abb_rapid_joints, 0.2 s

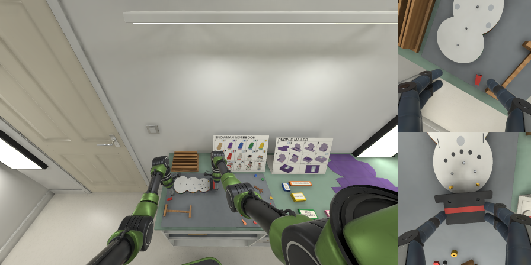R joints 3 31 42 8 -112 11, 553 -232 914, -1 0 -100, 97 -24 -1, 66, tips 0 -41 145, 12 42 146, -12 42 147. L joints -14 26 59 17 -113 26, 572 72 964, 15 -4 -99, -97 -19 -14, 81, tips 0 50 145, 12 -48 147, -12 -48 147. Torso joints 837. Base. Camera 117 -18 1849, 72 -16 -68, -21 -98 0
T_ROB_R: MoveAbsJ [3.0,31.0,41.5,7.5,-112.0,11.3], vmax, fine, tool0;
T_ROB_R: g_MoveTo 66.1;
T_ROB_R: Set_thumb [0.0,-41.3,144.9];
T_ROB_R: Set_index [11.5,41.6,146.4];
T_ROB_R: Set_middle [-11.5,42.3,146.5];
T_ROB_L: MoveAbsJ [-13.6,26.3,59.4,16.8,-113.1,25.7], vmax, fine, tool0;
T_ROB_L: g_MoveTo 80.8;
T_ROB_L: Set_thumb [0.0,49.6,145.4];
T_ROB_L: Set_index [11.5,-48.3,146.7];
T_ROB_L: Set_middle [-11.5,-48.4,147.0];
Set_torso [837.4];
Set_base [0.0,0.0,0.0];

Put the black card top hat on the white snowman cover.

T_ROB_R: MoveAbsJ [2.4,31.3,40.8,7.8,-111.6,11.8], vmax, fine, tool0;
T_ROB_R: g_MoveTo 51.7;
T_ROB_R: Set_thumb [0.0,-23.9,142.0];
T_ROB_R: Set_index [11.5,26.7,144.4];
T_ROB_R: Set_middle [-11.5,26.5,144.6];
T_ROB_L: MoveAbsJ [-13.6,26.2,59.5,16.8,-113.1,25.7], vmax, fine, tool0;
T_ROB_L: g_MoveTo 80.9;
T_ROB_L: Set_thumb [0.0,50.0,145.3];
T_ROB_L: Set_index [11.5,-48.1,146.7];
T_ROB_L: Set_middle [-11.5,-48.2,147.0];
Set_base [0.1,0.0,0.0];
